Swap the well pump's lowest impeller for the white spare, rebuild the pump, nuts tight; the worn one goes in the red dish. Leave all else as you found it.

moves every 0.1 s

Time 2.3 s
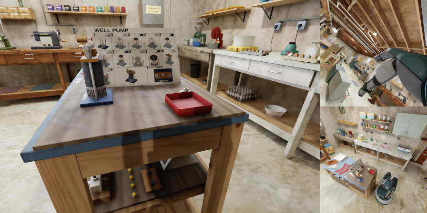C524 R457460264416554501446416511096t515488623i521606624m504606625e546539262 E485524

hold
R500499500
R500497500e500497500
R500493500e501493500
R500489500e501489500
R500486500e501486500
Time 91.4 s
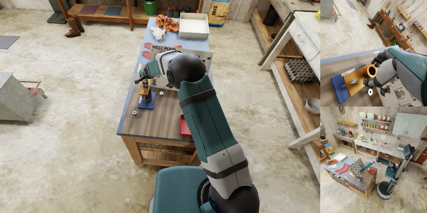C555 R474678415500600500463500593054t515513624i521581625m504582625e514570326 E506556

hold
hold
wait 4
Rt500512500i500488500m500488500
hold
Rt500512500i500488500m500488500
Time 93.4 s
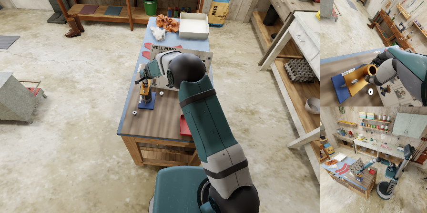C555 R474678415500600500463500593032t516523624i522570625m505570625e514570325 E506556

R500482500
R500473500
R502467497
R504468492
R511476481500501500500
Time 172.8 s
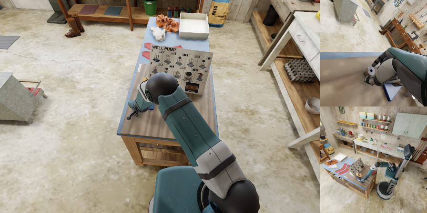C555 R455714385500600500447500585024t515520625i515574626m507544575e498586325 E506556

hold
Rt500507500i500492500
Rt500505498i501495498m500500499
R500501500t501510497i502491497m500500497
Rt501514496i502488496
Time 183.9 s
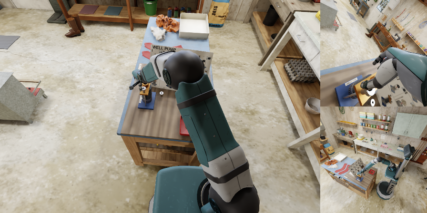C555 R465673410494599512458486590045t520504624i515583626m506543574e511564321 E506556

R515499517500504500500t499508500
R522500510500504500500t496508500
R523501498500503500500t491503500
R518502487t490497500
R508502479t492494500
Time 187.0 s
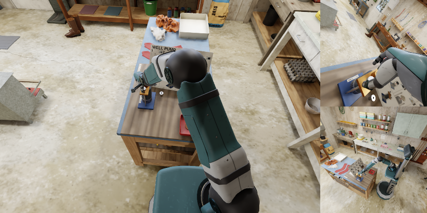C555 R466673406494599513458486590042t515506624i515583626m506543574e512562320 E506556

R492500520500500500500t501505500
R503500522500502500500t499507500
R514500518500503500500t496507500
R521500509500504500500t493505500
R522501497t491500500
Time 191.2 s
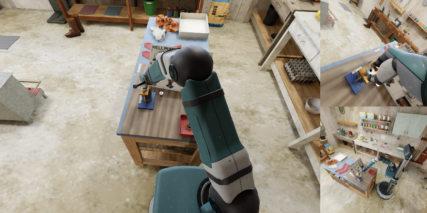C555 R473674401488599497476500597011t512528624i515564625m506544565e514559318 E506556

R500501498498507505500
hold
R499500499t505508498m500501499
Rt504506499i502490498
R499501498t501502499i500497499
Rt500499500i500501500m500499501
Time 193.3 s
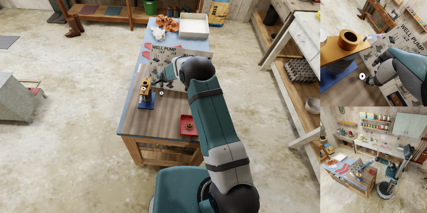C555 R499693422498600499480500598026t515519624i515576626m507544574e523578332 E506556

R515529511501500498500
R511519508
R507511505
R504505502
hold
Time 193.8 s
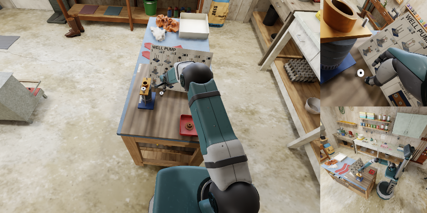C555 R503701425500600500480500598026t515519624i515576626m507544574e525586336 E506556

hold
R500500500
hold
R500500500500500500500
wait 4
R499500500
hold
hold
hold
R498505500t500501500i500498500
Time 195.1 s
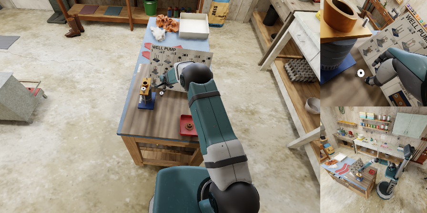C555 R503701425500600500480500598026t515519624i515576626m507544574e525587336 E506556

R496511499500499500500
R494519499
R493524499500499500500
R495524499
R497520499
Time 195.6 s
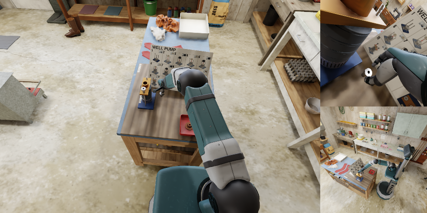C555 R500711425500600500479500598024t515519624i515574626m507544574e523594338 E506556

R499513500
R500508500
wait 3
R500500500
hold
hold
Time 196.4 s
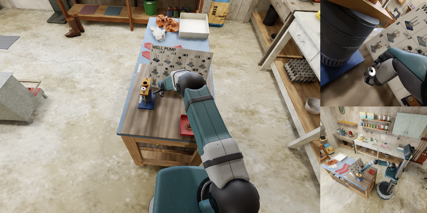C555 R500714425500600500479500598024t515519624i515574626m507544574e523598338 E506556

hold
Rt500512500i500487500
hold
Rt500512500i500491500
Rt500500499i500497499
Rt500504498i501492497m500500499
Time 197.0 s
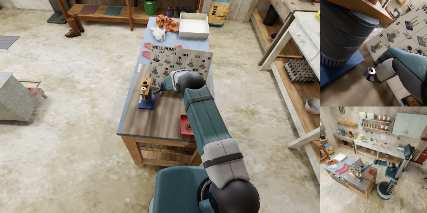C555 R500714425500600500479500598012t515527625i515566626m507544574e523598338 E506556

Rt501509497i502487496m500500497
Rt501514497i502486496
Rt502514497m500500497
Rm500500497
Rm500500497
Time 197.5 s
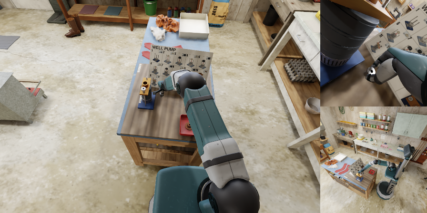C555 R500715425500600500479500598011t515527624i515563625m507544570e523598338 E506556

Rm500500497
hold
Rm500500497
R500497500
R500492500
R499484500m500500497
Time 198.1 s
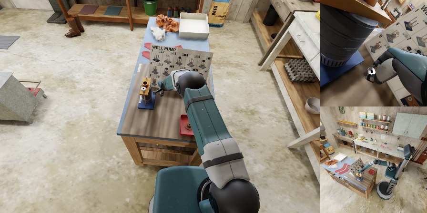C555 R500713425500600500479500598012t515527624i515563625m507544566e523597338 E506556

R497474500500499500500
R494463501
R491455501500498500500
R488451502500498500500
R487449502500498500500
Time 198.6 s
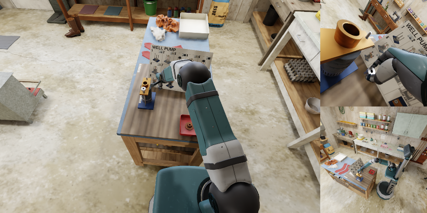C555 R496694426500600500476500597012t515527624i515563625m507544563e522583334 E506556

R486448502499498500500
R487448502499498500500
R485450502500498500500
R482454503500497500500
R475465504500496500500
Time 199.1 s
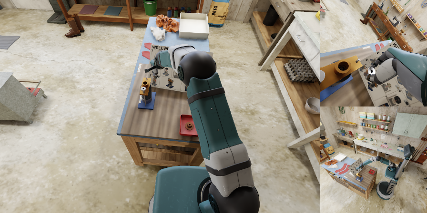C555 R488668427500600500473500596012t515527624i515563625m507544563e521569328 E506556

R465481506500495500500
R466498505499496500500
R479508503500497500500
R492509501
hold
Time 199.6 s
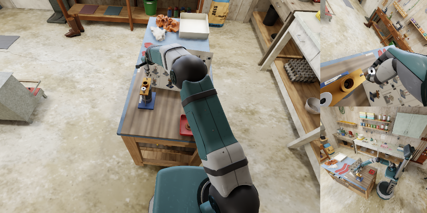C555 R477666429500600500467500594012t515527624i515563625m507544563e516574328 E506556

hold
hold
hold
hold
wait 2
R499501500
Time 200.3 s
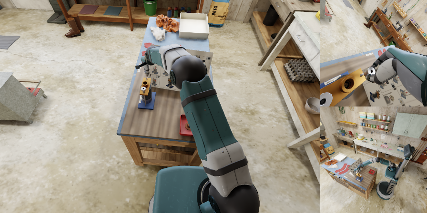C555 R476666429500600500467500594012t515527624i515563625m507544563e516574329 E506556

R498503500
R498506500
R499509500
R500510500
R500511500500500500500
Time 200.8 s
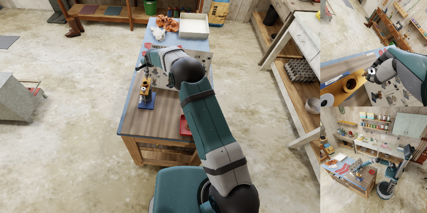C555 R476670429500600500467500594012t515527624i515563625m507544563e515576329 E506556

R500509500
R500506500
R500502500
hold
R501500499
hold
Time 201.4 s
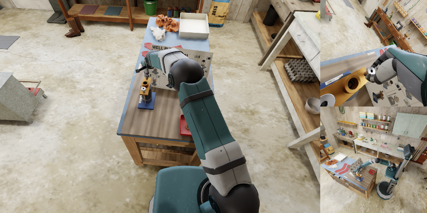C555 R476673429500600500467500594011t515527624i515563626m507544563e515578330 E506556

hold
R503500500498512508500
R506500500496524517500
R508501499497531523500
R508501498499533527500
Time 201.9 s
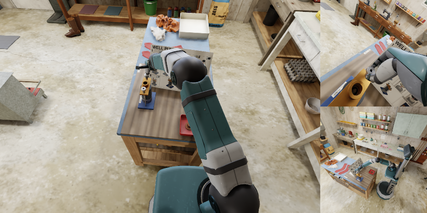C555 R477673429475597501499499600011t516528624i515563626m507544563e517576330 E506556

R507502497502533530500
R507503496505530532500
R506504495508525531500
R505503496509519528500
R503502497506511518500
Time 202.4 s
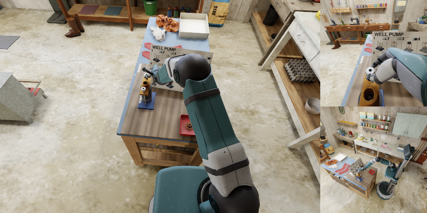C555 R477673428437571530543500590011t516528624i515563626m507544563e518573329 E506556

R502501498
hold
R501500499500500500500
Rt501510497i502490497m500501500
R501501500t500503499i500497499
Rt500499500i500501500m500499500
Rt500497500i500503500m500499500
R500500500500499498500t500495500i500505500
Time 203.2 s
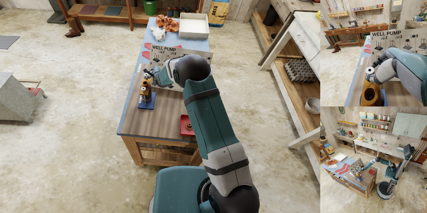C555 R477674428435569532544500590014t516525624i515566626m507544563e518573329 E506556

R499498502501493490500t499483500i500518500m500501504
R498496504502486480500i500518500m500500506
R497495506503480472500t500489500i500513500m499501507
R497496506503475468500t500497500m499500506
R497497506503473466500m499500505
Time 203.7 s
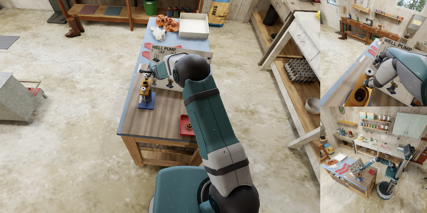C555 R477673430462591518510485598038t515510624i515583626m506544571e518573329 E506556

R496497506503472467500
R496497505502474471500
R497498504502478477500m500500501
R498499502501486486500
hold
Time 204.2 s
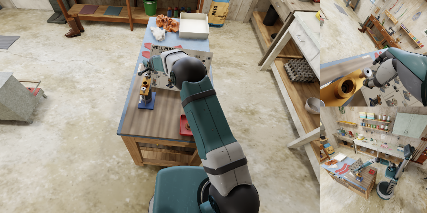C555 R477672432496599513468486594038t515511625i515583626m506544574e516576330 E506556

R501500500
hold
hold
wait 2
R487498501500498500500
R475498504500497500500
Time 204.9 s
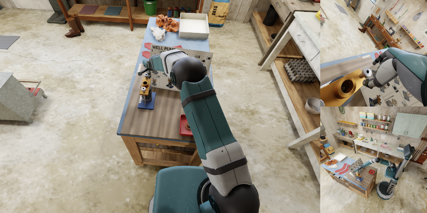C555 R476672432495599513467486594038t515511625i515583626m506544574e515576330 E506556

R474499509500497500500
R482499515
R494499521t501506500
R505500522501502500500t499507500
R516500516501503500500t497507500
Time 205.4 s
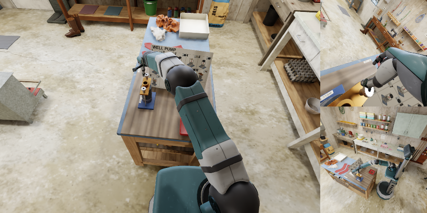C555 R469672440495599513466487593039t521510625i515583626m506544574e513587333 E506556

R522501507500503500500t494505500
R522501495500503500500t492500499
R517501485t493496499
R506500480501500500500t496495500
R496500479500498500500t499494500
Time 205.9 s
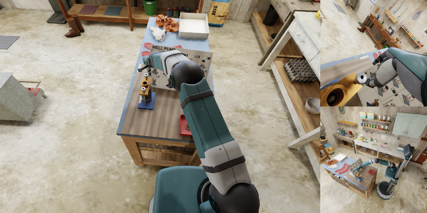C555 R477672437495599513469486594034t512514624i515583626m506544574e516580332 E506556

R485501485500497500500t501495500
R478501493500496500500t504496500
R478500504t507498501
R482500514t508503501
R493500521t506506501
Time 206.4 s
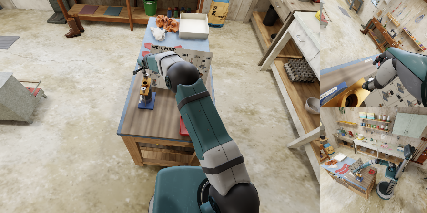C555 R469672436495599513465486593045t515503624i515583626m506544574e513582331 E506556

R505500522500502500500t503508501
R517500516500503500500t501506500
R523500508500503500500t497505500
R523501496500502500500t494501500
R517502485500501500500t493496500
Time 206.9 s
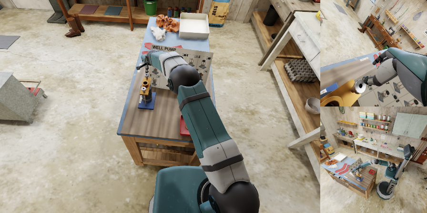C555 R476672441495599513469486594030t520518624i515583626m506544574e516585333 E506556

R506502479t494493500
R495501478500498500500t497491500
R484501483500497500500t499491500
R477500491500496500500t503493500
R478500503t506497501
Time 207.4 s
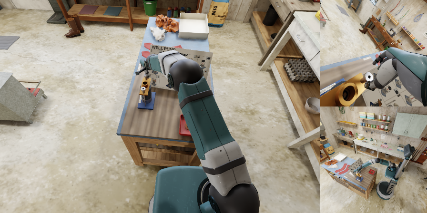C555 R472672433495599513466486593043t509506624i515583626m506544574e514578330 E506556

R483501514t507502501
R494501521t506505501
R505500522500502500500t504509501
R516500517500503500500t500510500
R522500508501503500500t495508500
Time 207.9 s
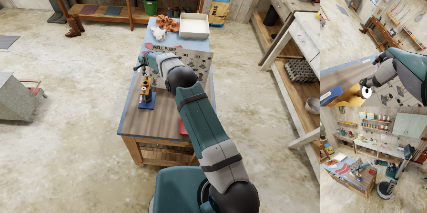C555 R471672441495599512467487594038t524511625i515583626m506544574e514588333 E506556

R523501496501502500500t493503499
R518501485t492497500
R506502479t493494500
R495501478500498500500t495491500
R484501483499497500500t498491500
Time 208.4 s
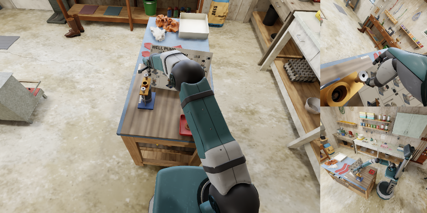C555 R477672435495599514468486594033t510515624i515583626m506544574e516579331 E506556

R477500491499497500500t503492500
R477501503500497500500t506496501
R482501514t508502501
R493501521500500500500t507506501
R505500522500502500500t504509501
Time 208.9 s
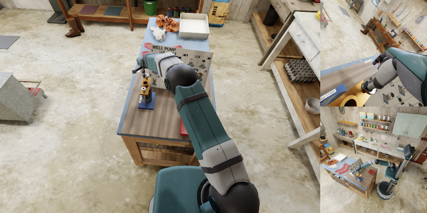C555 R468673438495599513465486593046t517503624i515583626m506544574e513585332 E506556

R517500517500503501500t500510500
R523500508501504500500t496508500
R523501496t493503500
R518501484500501500500t492498500
R509501476t493494500
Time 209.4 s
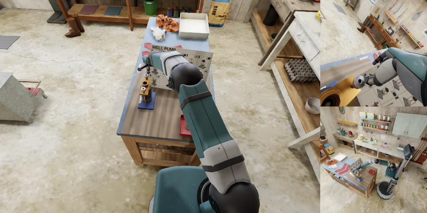C555 R477672439495599513469486594030t516519624i515583626m506544574e516583332 E506556

R502500473500499500500t496492500
R498499481t499493500
Rt501496500
Rt502499500
hold
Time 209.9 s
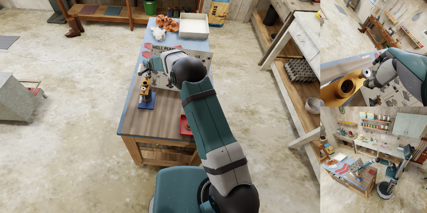C555 R477672432495599514468486594038t514510624i515583626m506544574e516576330 E506556

hold
hold
hold
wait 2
R488501501500498500500
R477502503500497500500
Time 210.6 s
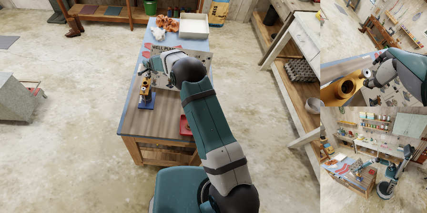C555 R476672433495599513468486594038t514510624i515583626m506544574e515577330 E506556

R475502509500497500500
R482500516500498500500t501502500
R491500524500500500500t501506501
R501500528t499508501
R516500521501503500500t497507500
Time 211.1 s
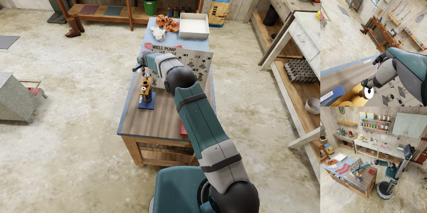C555 R469673441495599512466487593039t518510625i515583626m506544574e513589333 E506556

R527500510501504500500
R529499493501504501500t499500500
R523499480t500498500
R509498472500500500500
R497497472499498499500
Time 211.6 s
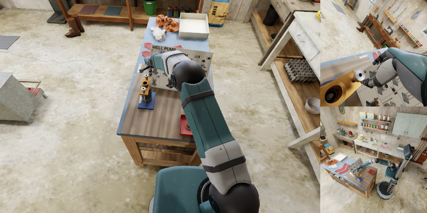C555 R479673437495599514470485594037t515512625i515583626m506544574e517579332 E506556

R494498482
R497500493500499500500
hold
hold
R501500500
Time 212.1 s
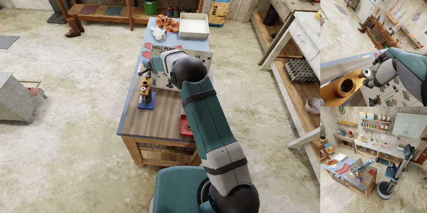C555 R478672432495599514468486594037t515511625i515583626m506544574e516576330 E506556

hold
R501500501
hold
hold
hold
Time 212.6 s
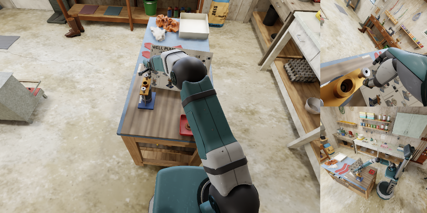C555 R478672432495599513468486594037t515511625i515583626m506544574e517576330 E506556

R498500497506490492500t500511500i500490500
R496501494512480484500i500489500
R495502492517473477500t500511500i500489500
R495504491520470473500t500510500i500486500
R495505491522469471500t500510500i500487500
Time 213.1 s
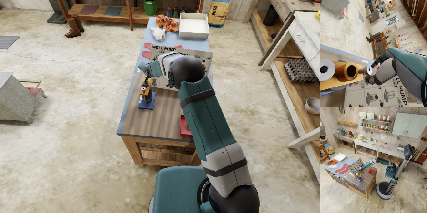C555 R477673430519589541429483568016t515525625i515568626m506544574e515573328 E506556

R495506490523471471500t500510500i500492500
R496505491521475473500t500500499i500496499
R497505493518480477500t501504498i501493497m500500499
R498503495511488486500t501508497i502486496m500500497
R499501497t502514496i503482494
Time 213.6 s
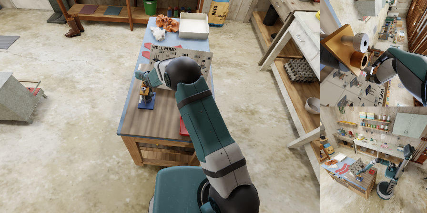C555 R475674428528563573407500536011t515527624i515563626m506544572e512573326 E506556

Rt502516495i503482494m500500497
Rm500500497
Rm500500497
R500500497497501501500m500500497
R500499499488506505500m500500497
R500497501478513510500
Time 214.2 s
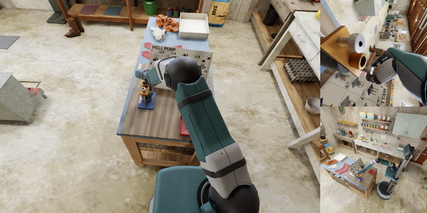C555 R475674429529571565409499541011t514528624i515562625m506544567e512573326 E506556

R500497502473519514500m500500497
R500497503472525517500
R501497503473530520500m500500497
R502497503476535523500
R503498502480538525500t505517496m500501498
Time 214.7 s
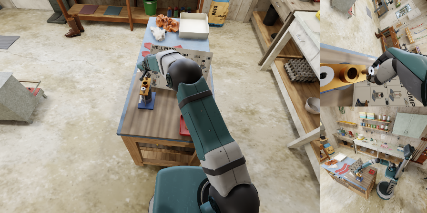C555 R476674429517598514440499580011t512527624i515562625m506545564e513577329 E506556

R503498501483540526500
R504499500487541528500
R504500499491542530500t508516496
R504500498496540532500
R503501497500536532500
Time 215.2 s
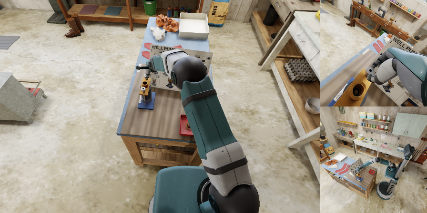C555 R476674429468595503507499600011t511528624i515562625m506545563e516576330 E506556

R503502496504532532500
R502502496507527533500
R501503496510522531500
R500503497510517528500t509515496
R499502498507510518500
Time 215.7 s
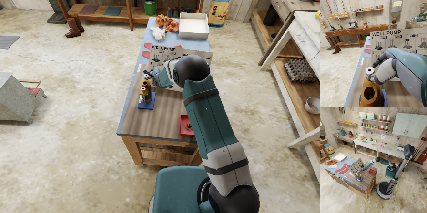C555 R477674428435568533544499590011t512529624i515563626m506545563e518574329 E506556

R498500500503504508500
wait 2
Rt506511497i502487496
R497500502t502504499i501496499
R497499502t500499500i500501500
R497498502499499499500t500497500i500503500
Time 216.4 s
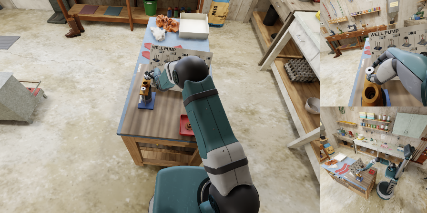C555 R477675428432563537547500588012t513528624i515565626m506545563e518575330 E506556

R496497503495495490500t501495500i500504500
R496496504491489480500t502490500i500510499m500498504
R497496504489482472500m500499504
R497496504490477469500t501496501i500505500m500498507
R496496504493472468500m500499507
